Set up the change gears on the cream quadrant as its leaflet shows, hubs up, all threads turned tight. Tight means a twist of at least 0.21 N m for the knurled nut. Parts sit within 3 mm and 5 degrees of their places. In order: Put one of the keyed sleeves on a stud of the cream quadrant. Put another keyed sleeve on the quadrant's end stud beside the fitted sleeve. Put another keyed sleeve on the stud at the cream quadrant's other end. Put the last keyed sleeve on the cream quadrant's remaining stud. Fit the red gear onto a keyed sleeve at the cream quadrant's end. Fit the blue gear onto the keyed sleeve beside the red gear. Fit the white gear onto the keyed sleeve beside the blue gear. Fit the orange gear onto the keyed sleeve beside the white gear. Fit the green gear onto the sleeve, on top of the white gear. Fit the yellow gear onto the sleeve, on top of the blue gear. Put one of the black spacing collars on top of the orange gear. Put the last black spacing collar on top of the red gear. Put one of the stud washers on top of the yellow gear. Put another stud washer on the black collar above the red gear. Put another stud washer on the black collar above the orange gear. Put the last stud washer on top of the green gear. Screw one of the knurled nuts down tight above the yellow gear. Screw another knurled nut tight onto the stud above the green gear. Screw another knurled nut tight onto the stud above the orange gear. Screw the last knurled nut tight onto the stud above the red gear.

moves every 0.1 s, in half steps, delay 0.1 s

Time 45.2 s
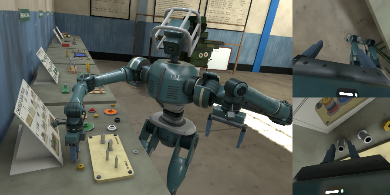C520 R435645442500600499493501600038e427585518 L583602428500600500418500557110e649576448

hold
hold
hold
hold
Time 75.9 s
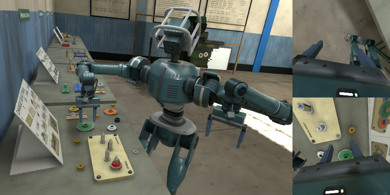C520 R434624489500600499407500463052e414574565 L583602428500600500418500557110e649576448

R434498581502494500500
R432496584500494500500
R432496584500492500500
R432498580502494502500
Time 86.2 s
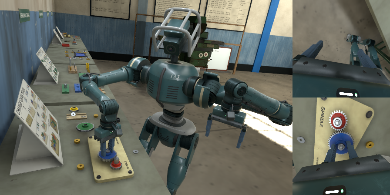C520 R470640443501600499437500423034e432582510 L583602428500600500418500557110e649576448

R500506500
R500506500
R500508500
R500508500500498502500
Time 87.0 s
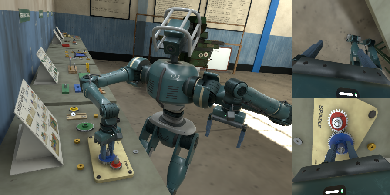C520 R470643443500600499437500422034e432583509 L583602428500600500418500557110e649576448

R500502500500500500511
hold
hold
hold
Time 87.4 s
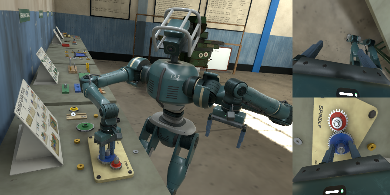C520 R470643443500600499437500422045e433583509 L583602428500600500418500557110e649576448

R500490500
R500470500
R500452500
R500440500
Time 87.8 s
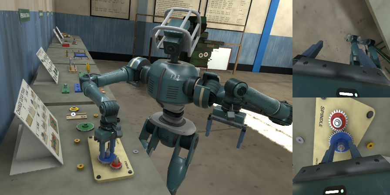C520 R470637443500600499437500422045e432580509 L583602428500600500418500557110e649576448

R500442500
R500452500502500500500
R500468500
hold
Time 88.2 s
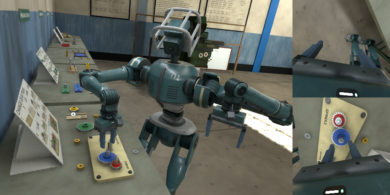C520 R470627443500600500437500422045e432575509 L583602428500600500418500557110e649576448

hold
hold
B500502498
B498506491
B496513482
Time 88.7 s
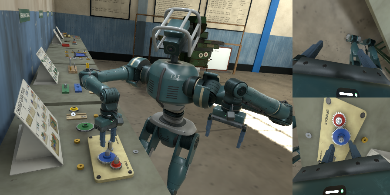C520 R470626443500600500437500422045e433575510 L583602428500600500418500557110e649576447

B495520474
B494526467
B493530461
B493532458
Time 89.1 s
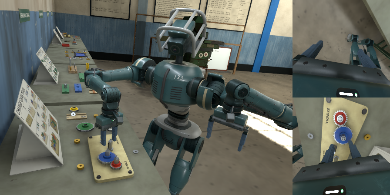C520 R471626447500600500430500428045e441575517 L582602421500600500423500564110e650576433

B493533456
B493533457
B493530460
B493526465
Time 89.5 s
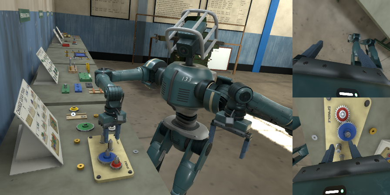C520 R474626451500600500421500438045e453575525 L580602411500600500433500574110e649576414

B495521472
B496515480
B498508489
hold
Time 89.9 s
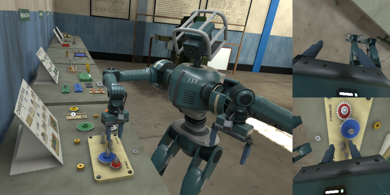C520 R476626454500600500417500444045e459575528 L579602405500600500439500579110e647576405

hold
hold
hold
hold
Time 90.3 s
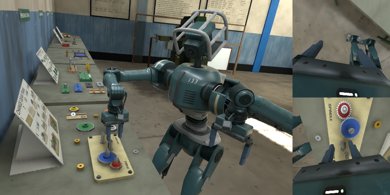C520 R475626454500600500417500445045e459575528 L578602406500600500439500579110e647576405

R497492521500500500508
R493486544
R487494569
R484506588
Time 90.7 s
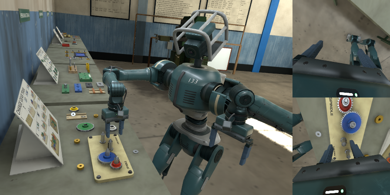C520 R474625463500600500417500445053e456575537 L578602406500600500439500579110e647576405

R481518598
R482526602
R484530604502498500500
R484530602
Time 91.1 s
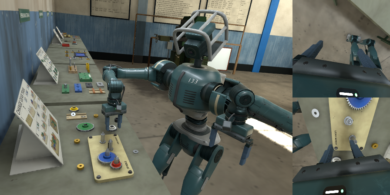C520 R470629482500600499417500444053e453577554 L578602406500600500439500579110e647576405

R482530600
R482528600500500500500
R483528598
R484526588
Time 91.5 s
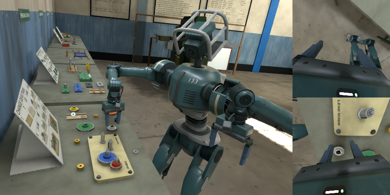C520 R466636507500600499417499444053e457579583 L578602406500600500439500579110e647576405

R487520569
R491514546
R496506523
R499502506
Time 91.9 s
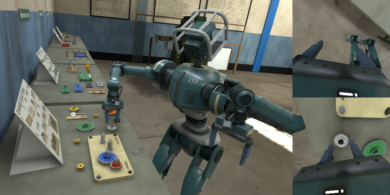C520 R464639518500600499417500444053e462579594 L578602406500600500439500579110e647576405

R500500500
hold
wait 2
R500520500500498500500
R502540500
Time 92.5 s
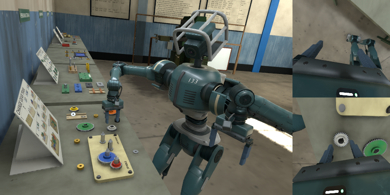C520 R464640518500600499417499444053e462579594 L578602406500600500439500579110e647576405

R502542500
R500532500500500500469
R500518500
hold
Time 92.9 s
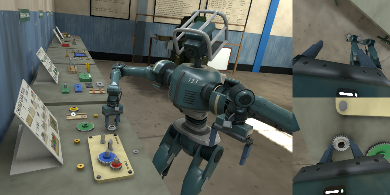C520 R464648518500600500418500443049e462581593 L578602406500600500439500579110e647576405

hold
hold
hold
R500496500
R502478500500504500500
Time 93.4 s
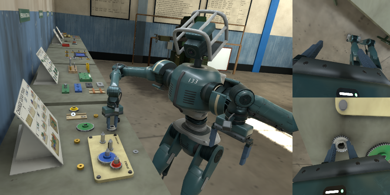C520 R464648518500600500418500443033e462582593 L578602406500600500439500579110e647576405

R503456491500510500500e495482497
R506446463500526500500e482484464
R511448431500542500500e469490434
R516456408500552500500
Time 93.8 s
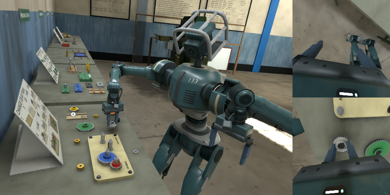C520 R465639513500600499410500456033e458579586 L578602406500600500439500579110e647576405

R518466400500558500500
R520470398500560500500
R518472398500558500500
R518472400498552500500
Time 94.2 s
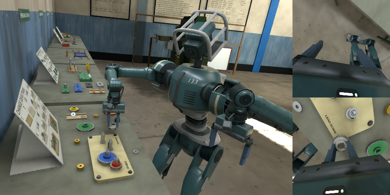C520 R469632494500600500400500492033e454579568 L578602406500600500439500579110e647576405

R518474408498544500500
R513480431498528500500
R509486454
R504492477
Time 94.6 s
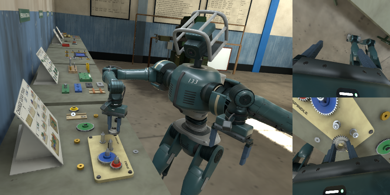C520 R473627473500600500403501525033e454577546 L578602405500600500439500579110e647576405

R501496494500500500500
hold
hold
R493500483
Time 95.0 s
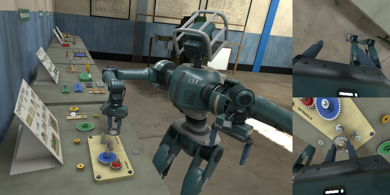C520 R473626471500600499403501525033e454577545 L578602406500600500439500579110e647576405

R488504465
R487510459
R488516465498500502500
R495520481
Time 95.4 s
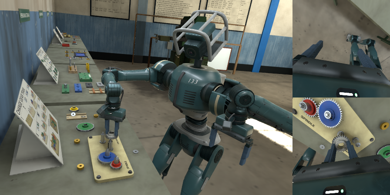C520 R470629463500600499403500525033e456578538 L578602405500600500439500579110e647576405

R499520494
R500512500
hold
hold
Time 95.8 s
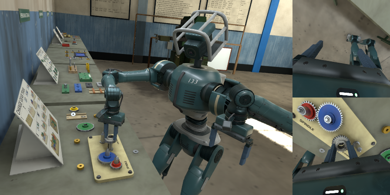C520 R470631463500600499403500525033e456579538 L578602406500600500439500579110e647576405

R500500500
R500504500
R500508500502500498500
R500508500
R500508500
